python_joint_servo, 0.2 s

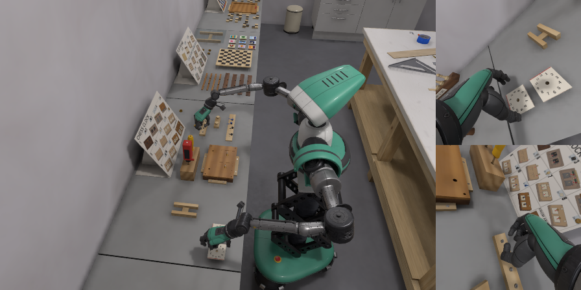R joints 86 54 -89 70 109 -51 -39, 614 -299 912, 0 -2 -100, 70 71 -1, 9, tips 17 29 106, 18 63 108, 6 43 74, -9 40 65, -21 39 59. L joints 60 106 -68 114 84 -38 15, 424 472 945, 0 0 -100, -100 0 0, 84, tips 15 3 125, 24 -96 125, 6 -96 125, -10 -40 66, -21 -39 60. Torso joints 268. Base. Camera 334 1166 2155, 9 -73 -68, -99 -13 1
right.servo_j([1.507, 0.949, -1.557, 1.222, 1.899, -0.885, -0.681])
right.gripper.move(0.009)
right.move_thumb(0.017, 0.029, 0.106)
right.move_index(0.018, 0.063, 0.108)
right.move_middle(0.006, 0.043, 0.074)
right.move_ring(-0.009, 0.040, 0.065)
right.move_little(-0.021, 0.039, 0.059)
left.servo_j([1.046, 1.844, -1.194, 1.984, 1.470, -0.663, 0.255])
left.gripper.move(0.084)
left.move_thumb(0.015, 0.003, 0.125)
left.move_index(0.024, -0.096, 0.125)
left.move_middle(0.006, -0.096, 0.125)
left.move_ring(-0.010, -0.040, 0.066)
left.move_little(-0.021, -0.039, 0.060)
torso.move(0.268)
base.move(0.000, 0.000, 0.000)

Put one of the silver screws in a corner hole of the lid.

right.gripper.move(0.008)
right.move_thumb(0.017, 0.030, 0.105)
right.move_index(0.018, 0.064, 0.108)
right.move_middle(0.006, 0.043, 0.075)
right.move_ring(-0.010, 0.040, 0.066)
right.move_little(-0.021, 0.038, 0.060)
left.servo_j([1.044, 1.845, -1.197, 1.974, 1.476, -0.659, 0.242])
left.gripper.move(0.083)
left.move_thumb(0.015, 0.002, 0.125)
left.move_middle(0.006, -0.095, 0.125)
left.move_ring(-0.010, -0.040, 0.065)
